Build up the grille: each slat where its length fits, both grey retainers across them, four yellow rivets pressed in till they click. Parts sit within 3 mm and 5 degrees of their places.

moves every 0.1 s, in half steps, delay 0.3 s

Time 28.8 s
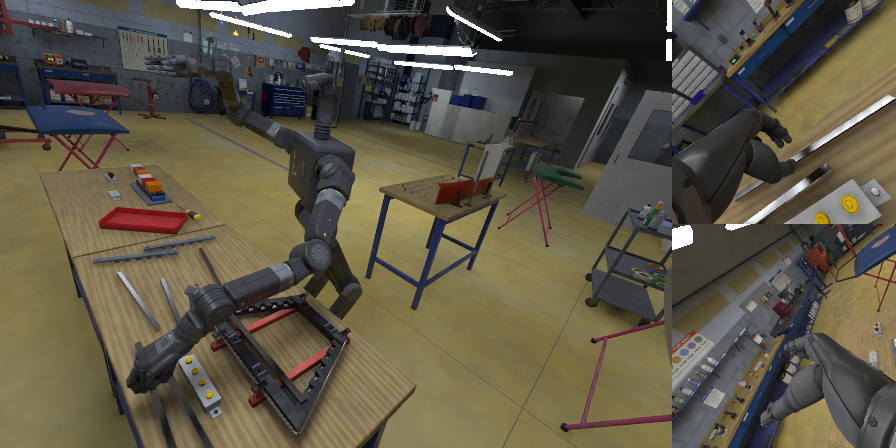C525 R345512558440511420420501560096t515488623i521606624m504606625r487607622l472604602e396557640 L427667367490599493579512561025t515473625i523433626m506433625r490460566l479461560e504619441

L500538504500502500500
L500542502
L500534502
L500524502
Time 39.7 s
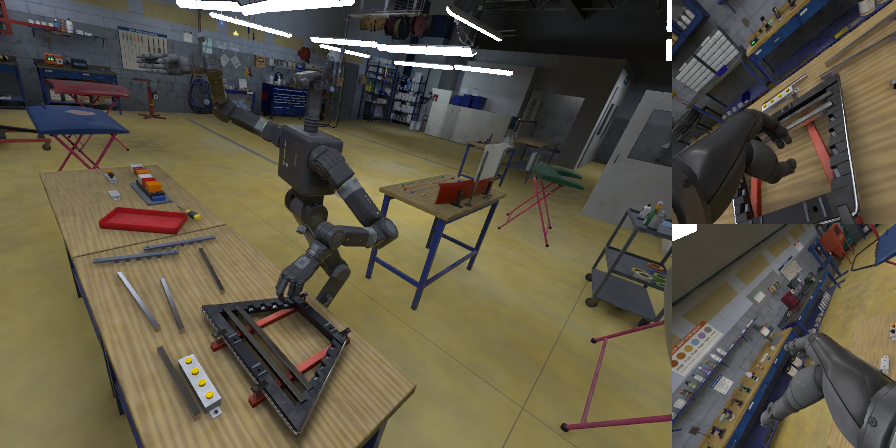C525 R333512570452511413413502548096t515488623i521606624m504606625r487607622l472604602e374557656 L492652440490599493565512575023t515472625i523435625m506434625r490460566l479461560e568625509

hold
hold
L500500498
hold
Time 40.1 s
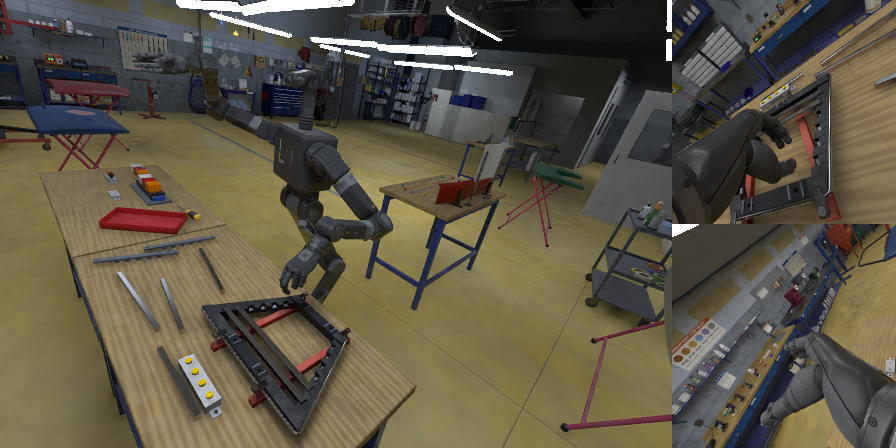C525 R329512572455511411411501545096t515488623i521606624m504606625r487607622l472604602e366557660 L492652447490599492562512578023t515472625i523435625m506434625r490460566l479461560e566625523

hold
hold
hold
hold
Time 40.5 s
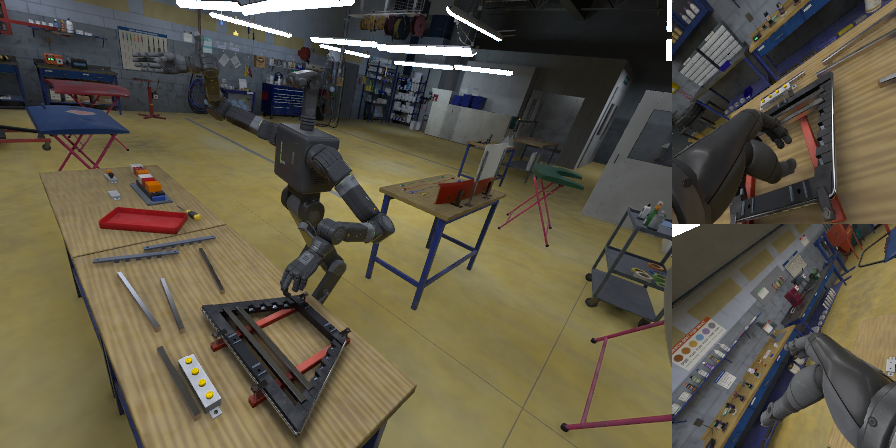C525 R330511570455511412411501546096t515488623i521606624m504606625r487607622l472604602e366557660 L493653445490599493562512578023t515472625i523435625m506434625r490460566l479461560e566625522

hold
hold
L480498502498500502500t500501500i500498500m500499500
L460498502494500505500
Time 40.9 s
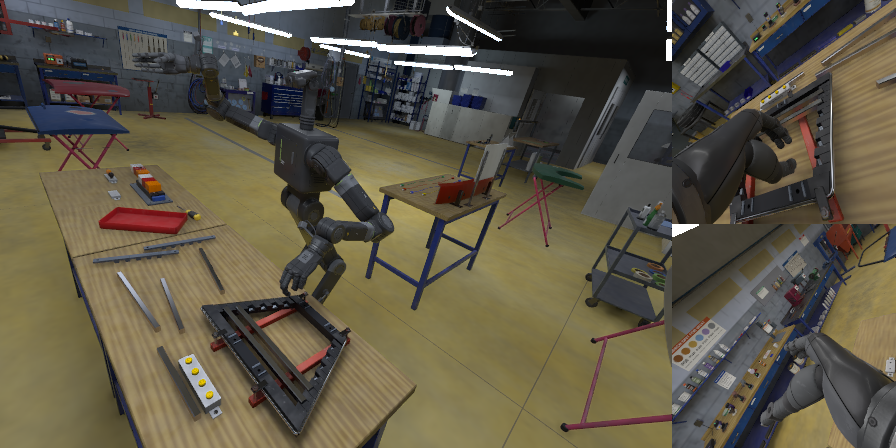C525 R330511570455511411411501546096t515488623i521606624m504606625r487607622l472604602e366557660 L493653446490599493562512577023t515472625i523435625m506434625r490460566l479461560e566625522

L432498501491502507500t500501500
L412498501489502507500
L394498501487502509500
L383500500485502510500
